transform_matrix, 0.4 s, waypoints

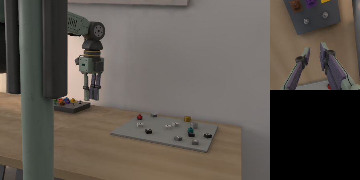R 781 121 792, 0 1 -100, 94 -34 0, 25. Base. Camera -241 -390 1027, 94 30 -18, 32 -95 6
matrix: 0.336 0.942 0.001 0.781 0.942 -0.336 0.008 0.121 0.008 -0.002 -1.000 0.792; gripper: 0.025
base: 0.000 0.000 0.000

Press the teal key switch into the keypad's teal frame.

matrix: 0.558 0.830 0.001 0.755 0.830 -0.558 0.002 -0.030 0.002 0.000 -1.000 0.793
